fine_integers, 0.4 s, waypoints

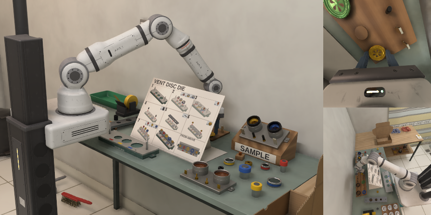R 604 -283 29, -1 0 -100, 90 -43 -1, 50. Base. Camera -839 -1476 740, 65 69 -30, 73 -68 2
60399,-28314,2860,-26513,-16737,108,5003,0,0,0

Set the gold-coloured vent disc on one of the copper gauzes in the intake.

60578,-29495,8712,-26597,-16628,81,4669,-11,7,-8
